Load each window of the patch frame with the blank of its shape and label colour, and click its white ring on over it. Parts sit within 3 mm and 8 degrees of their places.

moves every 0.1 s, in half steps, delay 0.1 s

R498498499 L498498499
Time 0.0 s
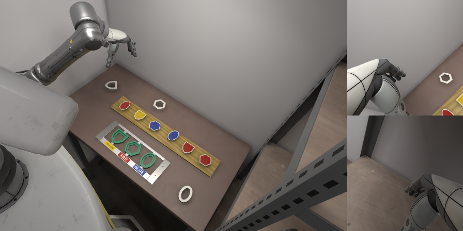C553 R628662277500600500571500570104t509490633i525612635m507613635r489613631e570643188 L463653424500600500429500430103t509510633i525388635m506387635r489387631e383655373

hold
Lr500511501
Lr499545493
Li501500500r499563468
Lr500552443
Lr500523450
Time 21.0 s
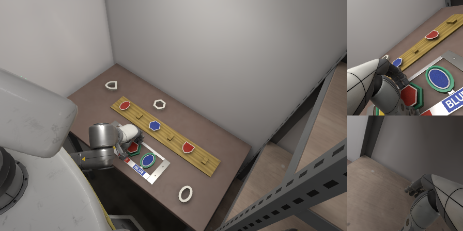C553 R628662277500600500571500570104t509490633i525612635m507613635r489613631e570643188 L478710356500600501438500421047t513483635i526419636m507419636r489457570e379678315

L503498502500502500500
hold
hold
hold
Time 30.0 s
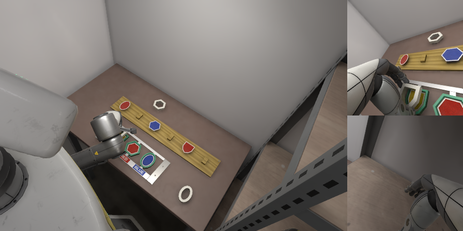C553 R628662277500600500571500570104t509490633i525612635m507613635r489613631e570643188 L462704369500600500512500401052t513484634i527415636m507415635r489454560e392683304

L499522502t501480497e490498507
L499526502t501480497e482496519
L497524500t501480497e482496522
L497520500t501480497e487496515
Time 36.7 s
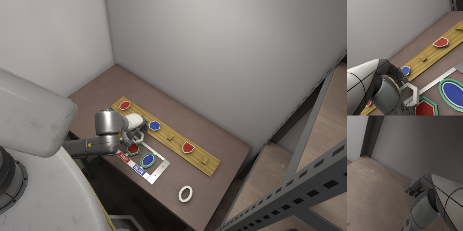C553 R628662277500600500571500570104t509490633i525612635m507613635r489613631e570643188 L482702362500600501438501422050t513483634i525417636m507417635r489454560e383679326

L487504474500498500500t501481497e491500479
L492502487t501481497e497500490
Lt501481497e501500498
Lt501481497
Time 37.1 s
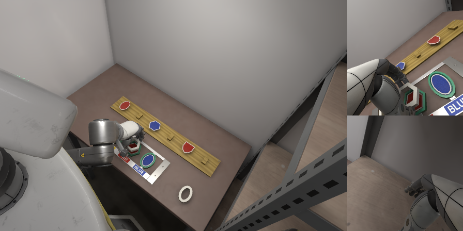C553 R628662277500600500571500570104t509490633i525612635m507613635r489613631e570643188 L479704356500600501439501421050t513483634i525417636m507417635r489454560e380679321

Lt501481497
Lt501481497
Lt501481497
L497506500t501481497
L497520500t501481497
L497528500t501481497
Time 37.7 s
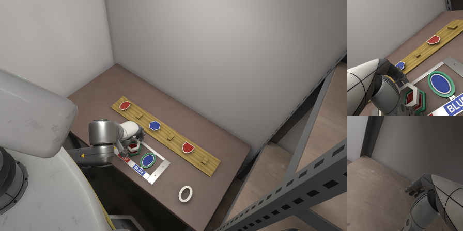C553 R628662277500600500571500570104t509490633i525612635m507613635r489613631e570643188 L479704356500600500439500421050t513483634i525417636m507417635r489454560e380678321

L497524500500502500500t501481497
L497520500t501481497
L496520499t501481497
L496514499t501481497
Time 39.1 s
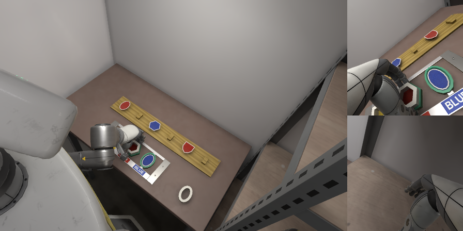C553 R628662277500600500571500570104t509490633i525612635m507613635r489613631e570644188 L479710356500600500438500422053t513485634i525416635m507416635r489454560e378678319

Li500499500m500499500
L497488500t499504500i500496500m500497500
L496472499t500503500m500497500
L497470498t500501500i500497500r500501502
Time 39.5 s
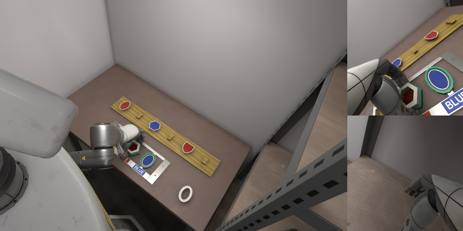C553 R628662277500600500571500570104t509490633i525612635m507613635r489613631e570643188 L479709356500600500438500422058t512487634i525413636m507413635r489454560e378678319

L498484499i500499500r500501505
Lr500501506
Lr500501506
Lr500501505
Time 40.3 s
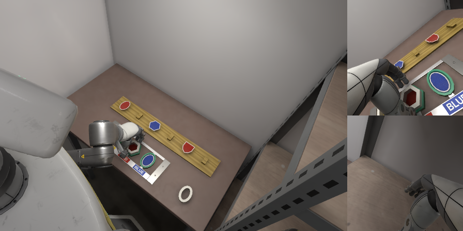C553 R628662277500600500571500570104t509490633i525612635m507613635r489613631e570643188 L479706355500600500438500422050t513483634i525416636m507417635r489456571e379678320

Lt500499500i500501500m500501500
Lt500493499i500503499m500503499r500500499
Lt500501500i500503500m500502500r500501500
Lt500497500m500504500
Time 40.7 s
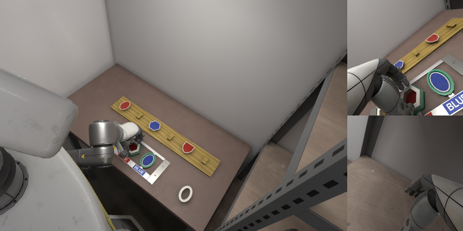C553 R628662277500600500571500570104t509490633i525612635m507613635r489613631e570643188 L479706355500600500438500422038t514476634i525421635m507422635r489456571e379678320

Lt500498500i500501500m500501500
Lt501489498i500504499m500504499r500499498
Lt500499500i500501500m500501500r500499500
Lt500498500i500502500m500501500
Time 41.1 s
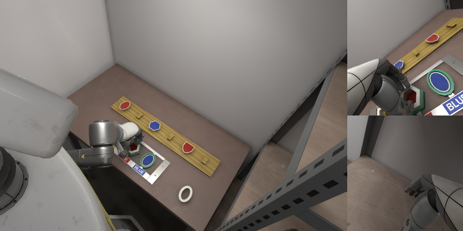C553 R628662277500600500571500570104t509490633i525612635m507613635r489613631e570643188 L479706355500600500438500422026t515469633i525427635m507427634r489456570e379678320

L497506500t499504501i500499500m500499501r500500501
L497516500498498499500
L497522500
L497528500
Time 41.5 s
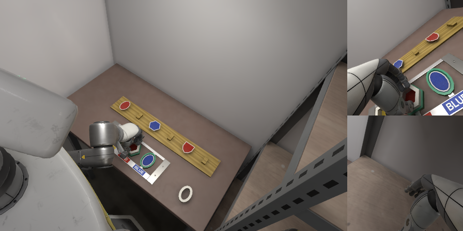C553 R628662277500600500571500570104t509490633i525612635m507613635r489613631e570643188 L479707356500600500438500421029t515472634i525427635m507426635r489456571e379678319

L496532499i501499501e492496501
L496532499t500498500
Lt500494499i500501500m500503499r500500498
Lt501488498i500504499m500505499r500500497
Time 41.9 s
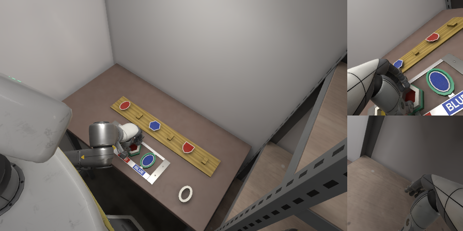C553 R628662277500600500571500570104t509490633i525612635m507613635r489613631e570643188 L479708356501600500439500421029t515472633i525427635m507427635r489456571e379678320

Lt501487498r500500497
L497522500t501490499i500503500m500502500
L497506500t499499500i500497501m500493501r500500501
L497490500t498510501i500491501m500486502r500500503
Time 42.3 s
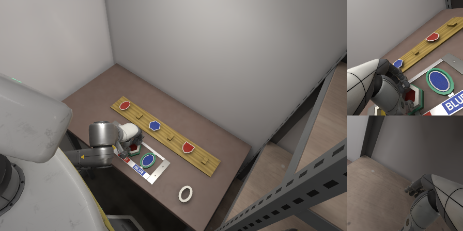C553 R628662277500600500571500570104t509490633i525612635m507613635r489613631e570643188 L479708355501600499439500421024t515469633i525426635m507431634r489456568e379678320

L498474499t497517501i500488501m500485501
L506462492502506501500i500490500
L519460477500514500500t499506500i500496500
L539468462500522500500
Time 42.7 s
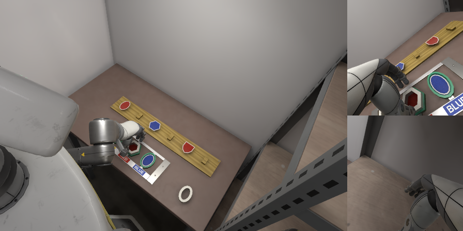C553 R628662277500600500571500570104t509490633i525612635m507613635r489613631e570643188 L480702355500600500436500423052t513483634i525415635m507415635r489456571e381679321

L560480449500532500500e550512530
L572490440500542500500e554510538
L576496434498548499500e560508540
L578498431498550499500e564506541
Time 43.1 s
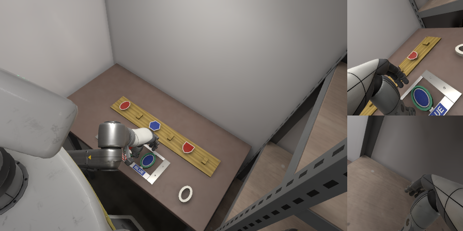C553 R628662277500600500571500570104t509490633i525612635m507613635r489613631e570643188 L494698343499600500418500442054t513484634i525414636m507414635r489456571e391681326

L578500431498550499500e569504541
L578504431498552499500
L578508431498552499500
L576510434498550499500
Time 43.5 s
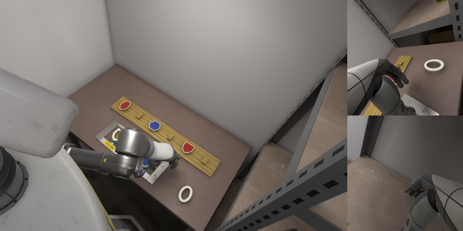C553 R628662277500600500571500570104t509490633i525612635m507613635r489613631e570643188 L509699330499600501404499472054t513484634i525414636m507414635r489456571e405682335

L575510435497550498500
L565512443497548498500
L553512452497544498500
L540510464498536499500
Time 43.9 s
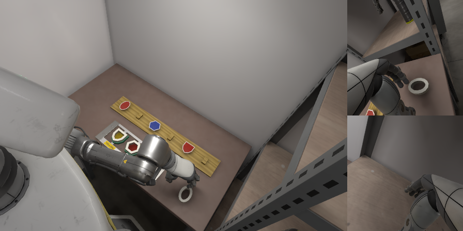C553 R628662277500600500571500570104t509490633i525612635m507613635r489613631e570643188 L527702315499600501401499513054t513484634i525414636m507414635r489456571e422680342

L527506475498526499500
L515502486497516498500
L505500493
hold
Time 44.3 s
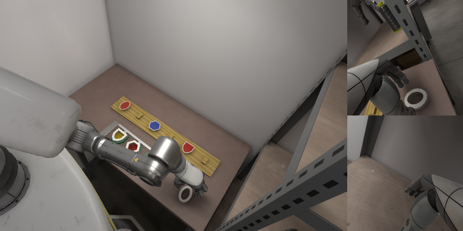C553 R628662277500600500571500570104t509490633i525612635m507613635r489613631e570643188 L533703310500600500404500530054t513484634i525414636m507414635r489456571e430678347

L497498500
hold
hold
L497518500
L497538500
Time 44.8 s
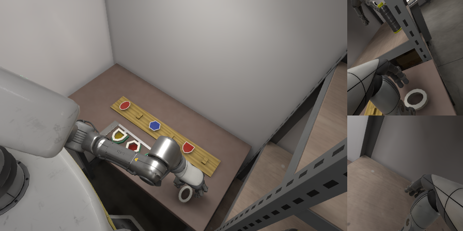C553 R628662277500600500571500570104t509490633i525612635m507613635r489613631e570643188 L533703310500600500404500529054t513484634i525414636m507414635r489456571e430678347

L496542499
L497532500
L498518499
hold
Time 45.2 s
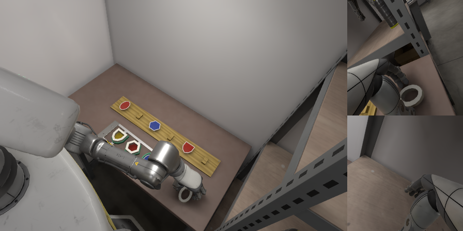C553 R628662277500600500571500570104t509490633i525612635m507613635r489613631e570643188 L533711310500600500404500529054t513484634i525414636m507414635r489456571e428679346

hold
hold
Lt501495500i500504500m500503500
L497500500t501491500i500507500m500507500
Lt502489500i500510500m500510500
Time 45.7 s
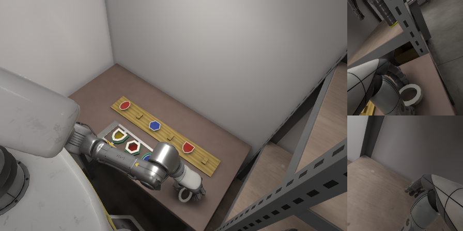C553 R628662277500600500571500570104t509490633i525612635m507613635r489613631e570643188 L533712310500600500404500529049t513482634i525417636m507416635r489456571e428679345

L497496500t502489500i500510500m500511500
L497484500t500496499i500502499m500501499
L496470502t501488497i499503498m500502498r500500498
L490458507t502480495i499506498m500505497r500500497
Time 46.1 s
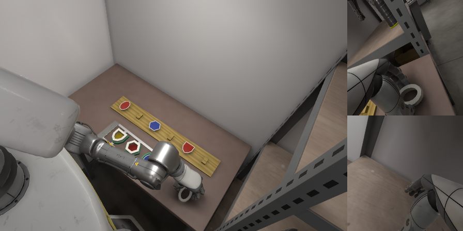C553 R628662277500600500571500570104t509490633i525612635m507613635r489613631e570643188 L533711310500600500404500529042t513480635i526422636m507421636r489456571e428679346

L480454515t502481496i499509499m500508498r500500497
L460462533502502501500t501482496i499511498m500510497r500500497
L443472550502504501500t501482496r500500497
L431484559500506500500t501482496r500500497
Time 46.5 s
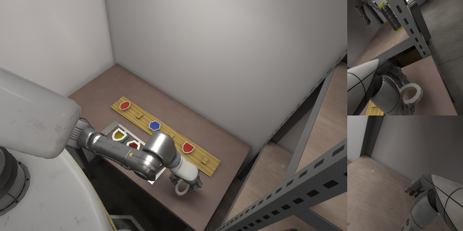C553 R628662277500600500571500570104t509490633i525612635m507613635r489613631e570643188 L527702315500600500405500530041t514477634i526420635m507420635r489456567e426677350

L429494562500506500500t501482496m499509498r500499497
L428500564500506500500t501482496r500499497
L427504561499506502500t501482496r500499497
L428506560499506502500t501482496
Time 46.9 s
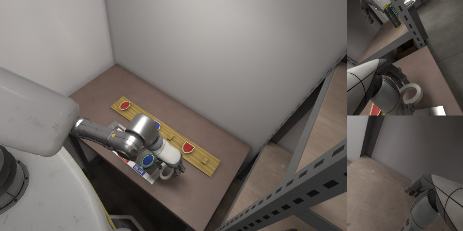C553 R628662277500600500571500570104t509490633i525612635m507613635r489613631e570643188 L514700327501600500406500534041t514477634i526421635m507420635r489455563e409672360

L435508557t501482496r500499498
L444510548500504500500t501482496
L455510539500506500500t501482496r500499499
L469508527t501482496
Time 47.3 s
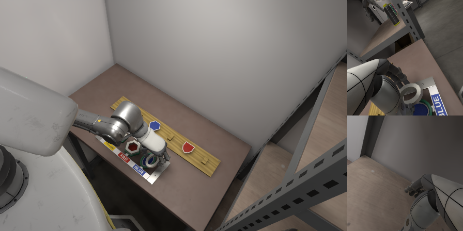C553 R628662277500600500571500570104t509490633i525612635m507613635r489613631e570643188 L499703340500600500407500538041t514477634i526421635m506420635r489454561e392663368

L478506517t501482496
L487502508t501481496
Lt501481496
Lt501482496
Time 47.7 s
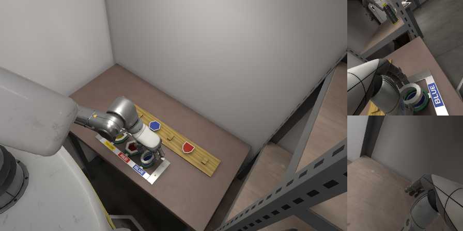C553 R628662277500600500571500570104t509490633i525612635m507613635r489613631e570643188 L495704344500600500408500539041t514477634i526421635m506420635r489454560e387659370

Lt501482496
L498502499t501481496
L499514502500502500500t501481496
L499526502500504500500t501481496
L499526502t501481496
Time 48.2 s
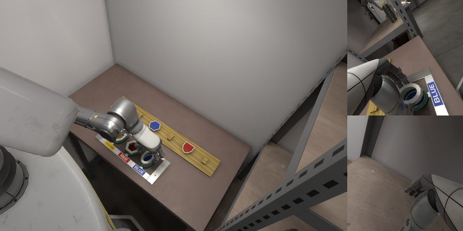C553 R628662277500600500571500570104t509490633i525612635m507613635r489613631e570643188 L495706344500600500408500540041t514477634i526421635m506420635r489454560e387660370

L497522500t501481496
L497520500t501481496
L498520499t501481496
Lt501481496
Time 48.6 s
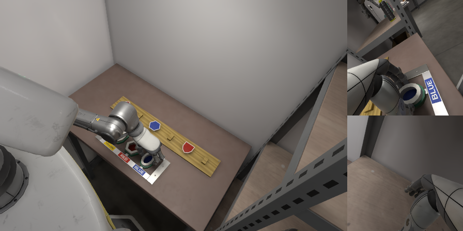C553 R628662277500600500571500570104t509490633i525612635m507613635r489613631e570643188 L495710344500600500409500540041t514478634i526421635m506420635r489454560e387660369

L496512499t501481496i499508499
Lt501481496
Lt501481496
Lt500485497i499506499m500506499
L496506499t500495500i500502500m500502500
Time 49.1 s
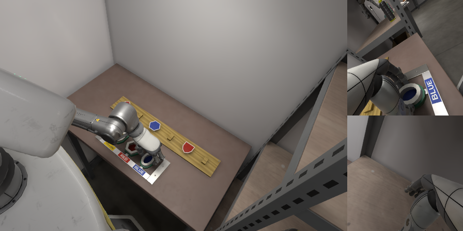C553 R628662277500600500571500570104t509490633i525612635m507613635r489613631e570643188 L495711344501600500409501541041t514478634i525421635m506421634r489454560e387661369

L496502499t500501500i500499500m500499500
L496500499
Li500499500m500499500
L496498499t500501500i500499500m500499500
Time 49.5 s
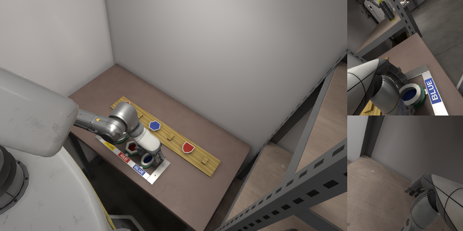C553 R628662277500600500571500570104t509490633i525612635m507613635r489613631e570643188 L495711344500600500409500540044t514480634i526420635m506419635r489454560e387661369

L497494500t500502500i500498500m500498500
L497480500i500498500m500498500
L497466500500498500500r500501502
L498474499i500499500r500502505
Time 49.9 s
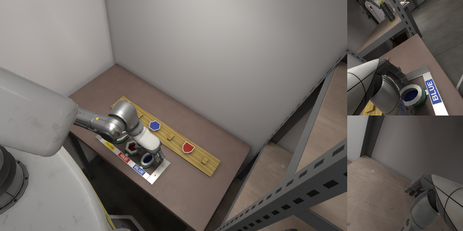C553 R628662277500600500571500570104t509490633i525612635m507613635r489613631e570643188 L495708344500600500408500540048t513482634i526418635m506417635r489454560e387660370

L498490499i500499500r500501506
Lr500501506
Lr500501506
Lt500498500i500501500r500501505
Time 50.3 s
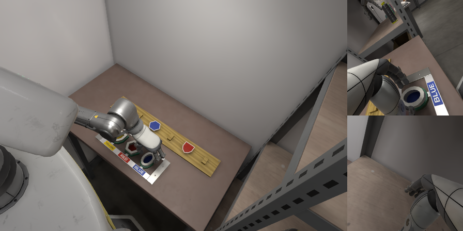C553 R628662277500600500571500570104t509490633i525612635m507613635r489613631e570643188 L495706344500600500408500540049t513482634i526417635m506417635r489456568e387659371

Lt501495500i500505500m500504500
Lt501492500i500508500m500508500
Lt502490500i500510500m500510500
Lm500507501
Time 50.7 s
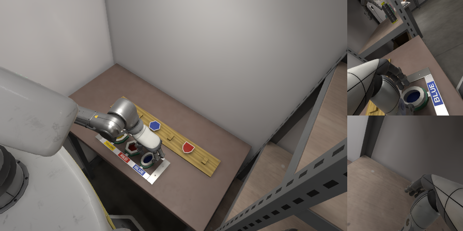C553 R628662277500600500571500570104t509490633i525612635m507613635r489613631e570643188 L495706344500600500408500540040t514478634i526421635m506421635r489456571e387659371

Lt500496500i500501500m500501500r500500499
Lt500502500i500500501m501500500r500501500
Lt500499500i500503500m500503500r500501500
Lt500497500r500500501
Lm500504500r500499500
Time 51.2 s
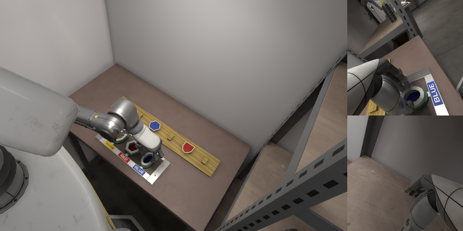C553 R628662277500600500571500570104t509490633i525612635m507613635r489613631e570643188 L495706344500600500408500540028t515472634i526428636m507427635r489457571e387659371

Lt500496499i500503499
Lt501490497i499506498m500505498r500500497
L498500499t500500501i500500501m500500501r500501500
L498510499t500498500i500500501m500501500r500500499
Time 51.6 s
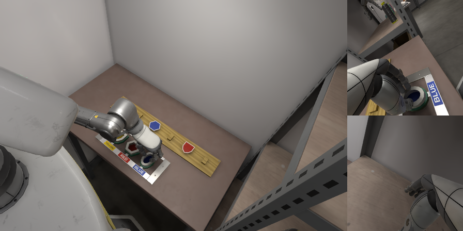C553 R628662277500600500571500570104t509490633i525612635m507613635r489613631e570643188 L495706344500600500408500540017t516465633i525433634m507432635r489456571e387659371

L497520500t499505502i501497501m500498501r500500501
L497524500i500499500
L494530501r500500501
L494532501i500497501
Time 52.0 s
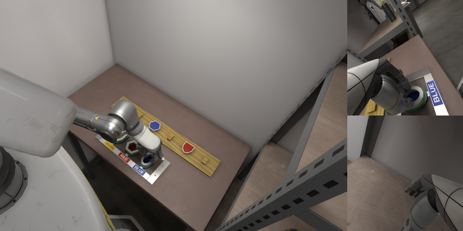C553 R628662277500600500571500570104t509490633i525612635m507613635r489613631e570643188 L495707344501600500408501540017t516466634i525433635m507432635r489457571e387660370

Lt499503501
Lm500498501
Lt499504501i501496501
L494528501t499506501i501493501m500495501
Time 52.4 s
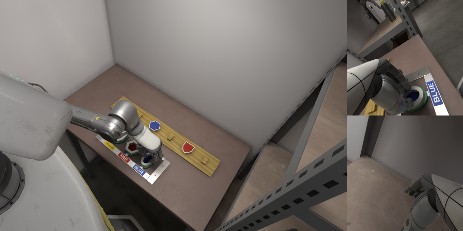C553 R628662277500600500571500570104t509490633i525612635m507613635r489613631e570643188 L496708344500600500408500540017t516466634i525433635m507432635r489457571e388660370

L494514501t498510501i501488501m500490501
L494498501t497516501i500483501m501485501
L494484501t496522501i500479501m501482501
L496472499t498514500i500489500m500485500
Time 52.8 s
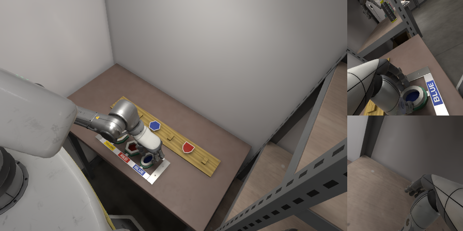C553 R628663277500600500571500570104t509490633i525612635m507613635r489613631e570644188 L495707344499600500408499540032t515473634i526424635m507425635r489457571e388660370

L499458502t500501500i500499500m500498500
L504448508t501495500i500505500m500504500
L517442522m500506500
L529442532
